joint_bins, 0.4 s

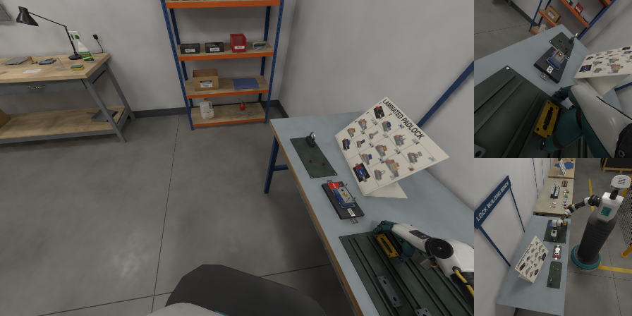R joints -5 50 94 65 -53 -27, 415 -452 17, 0 0 -100, 92 40 0, 86, tips 15 -4 124, 24 97 125, 6 97 125, -10 40 66, -21 39 60. Torso joints 441. Base. Camera 68 15 691, 66 19 -73, 26 -96 0

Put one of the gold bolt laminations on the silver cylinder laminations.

129 127 127 128 128 127 181 128 138 128 128 118 128 128 118 128 128 128 128 128 128 128 128 128 128 128
